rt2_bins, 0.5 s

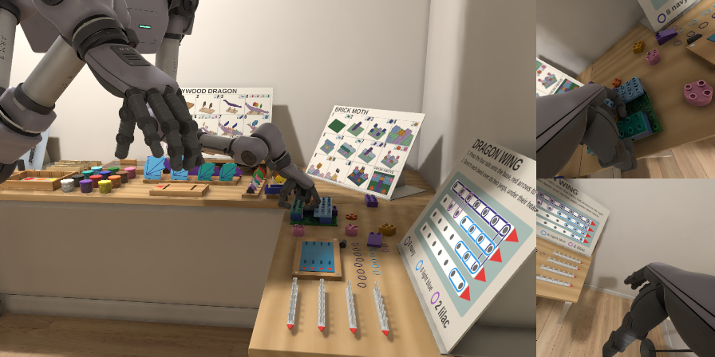R 451 -330 308, 0 0 -100, 100 0 0, 96, tips 15 -12 123, 26 105 124, 5 106 125, -16 106 122, -40 102 103. L 352 325 24, -10 1 -99, -84 -54 8, 22, tips 13 -19 107, 23 -67 106, 5 -45 63, -12 -43 56, -28 -41 51. Base. Camera 838 -745 414, -46 85 -25, 88 48 -1

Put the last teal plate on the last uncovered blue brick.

0 128 128 128 128 128 128 0 128 128 128 128 128 128 128 128 128 128 128 128 128 128 128 127 128 140 128 128 128 195 129 128 128 128 126 130 128 128 134 128 129 133 129 129 132 128 128 128
